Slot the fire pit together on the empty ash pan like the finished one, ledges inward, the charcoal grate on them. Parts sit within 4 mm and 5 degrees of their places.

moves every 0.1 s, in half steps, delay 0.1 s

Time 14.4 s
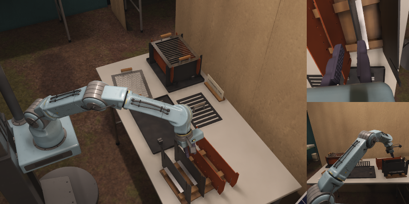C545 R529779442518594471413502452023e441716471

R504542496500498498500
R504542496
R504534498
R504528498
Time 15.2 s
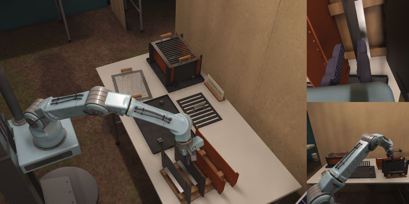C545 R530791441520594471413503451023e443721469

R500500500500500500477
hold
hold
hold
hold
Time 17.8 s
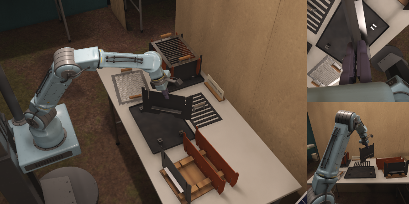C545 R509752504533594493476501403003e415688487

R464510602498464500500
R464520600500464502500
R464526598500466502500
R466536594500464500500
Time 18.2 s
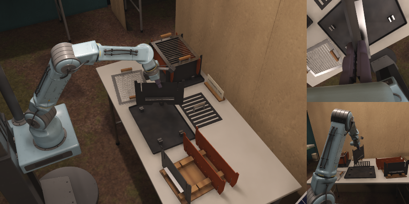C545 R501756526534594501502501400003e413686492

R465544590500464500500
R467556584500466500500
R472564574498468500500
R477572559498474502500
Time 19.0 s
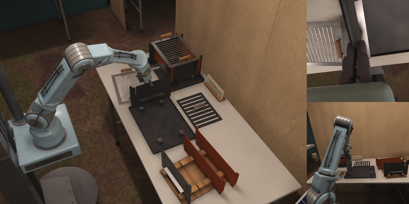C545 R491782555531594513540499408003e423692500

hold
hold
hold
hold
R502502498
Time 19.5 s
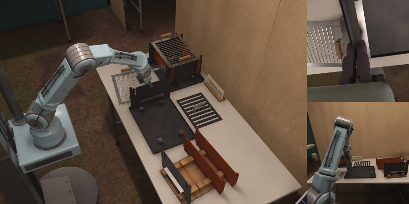C545 R491784555531594513540500408003e425693501

R502508496500500498500
R502512498
R498510500
R498514498
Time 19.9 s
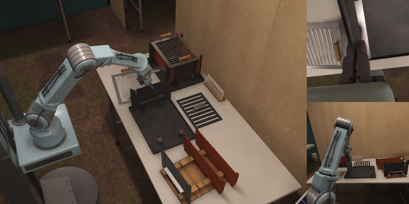C545 R492786555531594513540499408003e425694501

R498518498
R498518502498500498500
R496514504494500498500
R496508506494500498500
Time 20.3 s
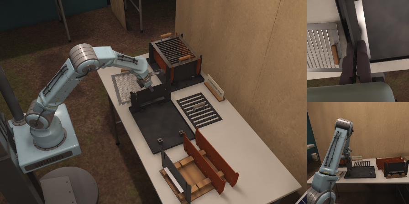C545 R492792555532594511540497408003e427695504

R496506504496500498500
R498502502496500498500
R498500500
R498500498500500500500
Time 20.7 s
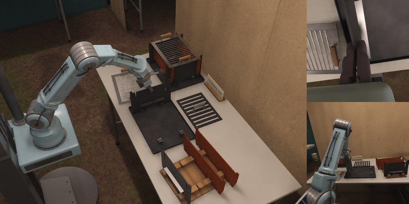C545 R491792556533594509540495408003e427695506

hold
hold
R500496500
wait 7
R498496500500500500517
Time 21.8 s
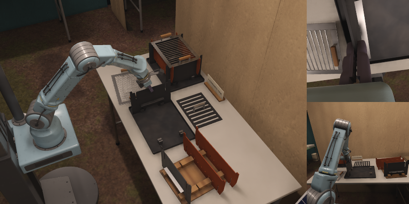C545 R491792556533594509540495408003e427695506

R500500500
hold
hold
hold
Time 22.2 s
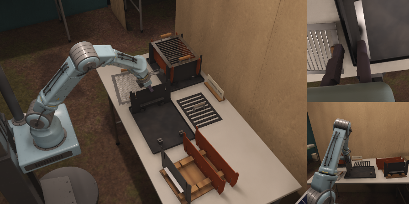C545 R491792556533594509540495408023e427695506

R498494498
R500486494
R498466492
R496444494
R497422484500504500500
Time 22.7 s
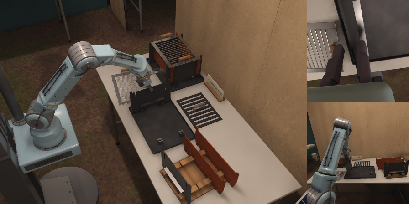C545 R491789555533594509540495408023e425694504

R500414466500510500500
R507420442500520500500
R511432423502530500500
R515450413502534502500
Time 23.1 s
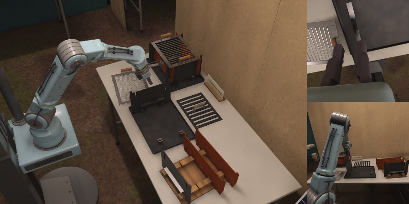C545 R491771547534594507532495406023e416687499

R518458405502536502500
R520468401502536500500
R520476399502536500500
R520482401502534500500
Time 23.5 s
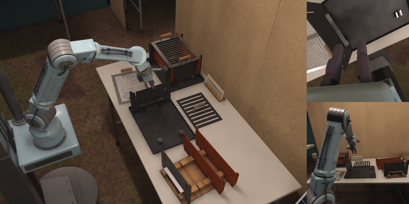C545 R495762527534594500507497400023e409684494

R522486399502536500500
R520490397500536500500
R520492397500536500500
R520496397502536500500
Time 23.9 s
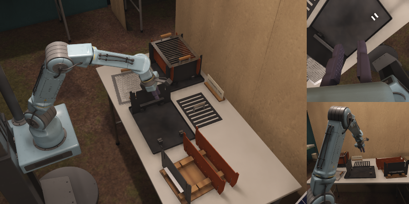C545 R499759505533594492480498402023e408684490

R522500397502534498500
R522506397502536498500
R520508399500536500500
R520510399500534500500
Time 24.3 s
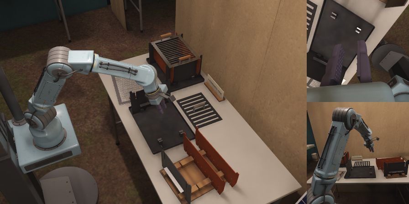C545 R504759483531594485454500411023e411686484

R522514397502536498500
R520520401502536498500
R520524403500534498500
R520530403500534498500
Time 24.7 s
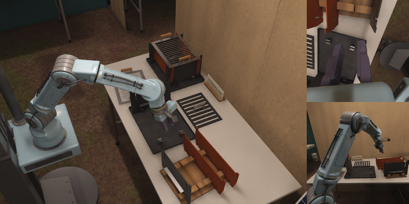C545 R508762461526594478432502427023e417691478

R518536405500534498500
R517546413500530498500
R514554429500522498500
R511554447500514498500
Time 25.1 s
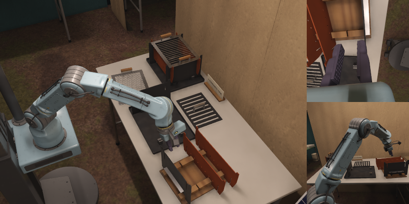C545 R512769441521594473416503445023e425699472

R506544472500506500500
R502526492500502500500
hold
hold
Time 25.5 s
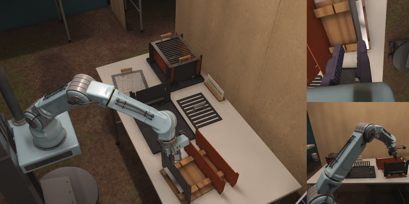C545 R514779433519594471413503451023e429705468

R500500502
hold
hold
R502516498
R504532496
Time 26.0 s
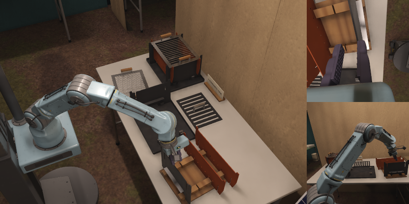C545 R514779433520594471413503451023e429705468

R506542496500500502500
R504540498
R504538498
R504528498
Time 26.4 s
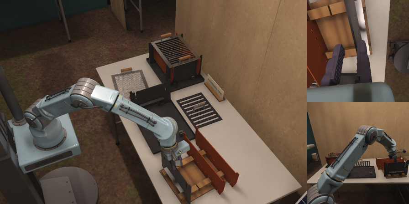C545 R515789433519594471413502451023e433709466

R504514498
hold
R500500500
hold
R500500500500500500477
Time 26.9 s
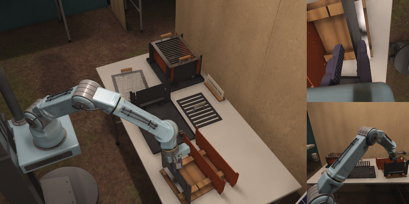C545 R515791432519594471413503451023e433710466

hold
hold
hold
hold
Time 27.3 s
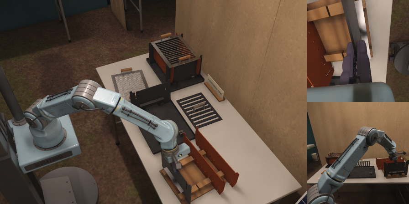C545 R515791432519594471413503451003e433710466

hold
R500496500
R500484500
R500468500
R498442502
R496420506500504498500e480474505
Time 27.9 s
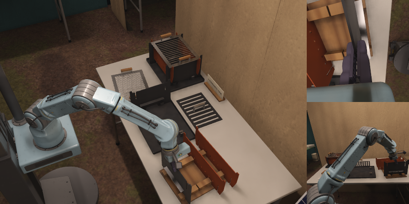C545 R515789432518594472413502451003e433710466

R497412514500516498500
R497414522500526500500
R498426530498532500500
R498436532498536498500
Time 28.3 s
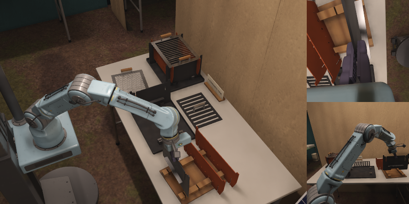C545 R515772435515594470408502461003e430705470

R496442536500536498500
R497448544500536500500
R497454552498538500500
R499464556498536500500
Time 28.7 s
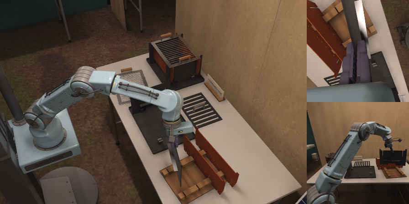C545 R514760443506594467401502488003e432703478

R500472560500536500500
R500482564500536500500
R498490566500538500500
R498496566500538500500
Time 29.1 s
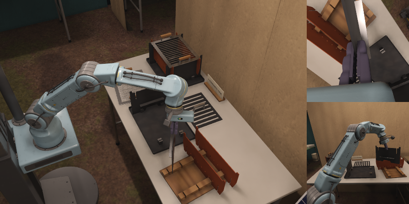C545 R514755455496594466401501516003e435704487

R498504566500536502500
R500510566500536502500
R500516564500536500500
R500520560500536500500
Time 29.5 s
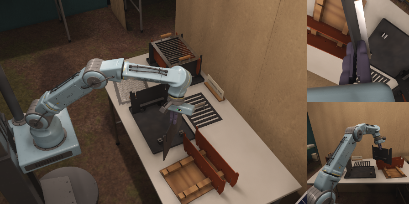C545 R513756470486594468410501543003e440708495

R500524560500536500500
R499528558500536500500
R497532556500536502500
R499534554500536502500
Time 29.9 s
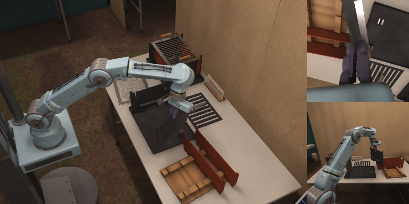C545 R513762482478594473425501566003e443712501

R499540550500536502500
R499542544500536500500
R498550542500534500500
R498554540500530500500
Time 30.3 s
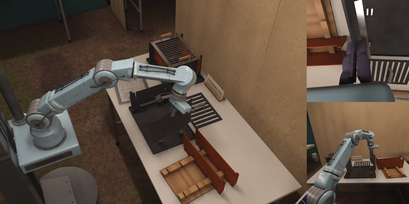C545 R513772493471594481446500584003e447717505

R500546526500518502500
R499534516500508502500
R498516508500502500500
R498502502
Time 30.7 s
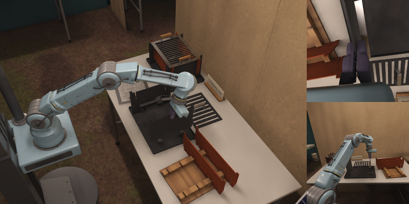C545 R513784500468593486460500592003e449721507

hold
hold
R500502500500502500500
R498508498
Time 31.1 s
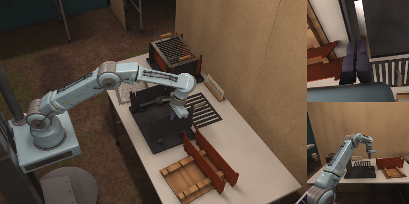C545 R513784499468594486460500592003e449721507

R498510498
R498510500
R500516502
R500518502
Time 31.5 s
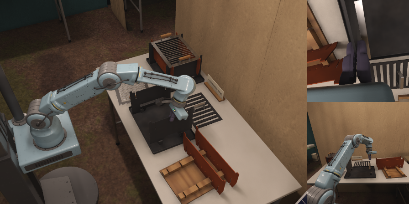C545 R513788499468594486461500592003e450722506

R498516502498500500500
R496512504496500498500
R496510506494500498500
R498506506494500498500
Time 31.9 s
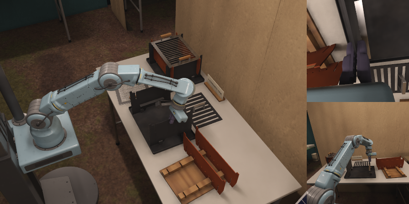C545 R513792500468594485461502592003e450722507

hold
hold
hold
R500496500
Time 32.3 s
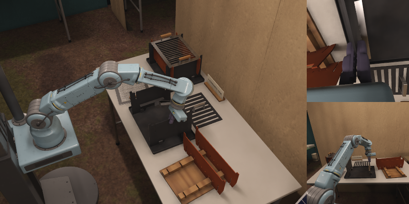C545 R513792500469593482461505592003e450722508

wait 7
R500500500500500500517
hold
hold
hold
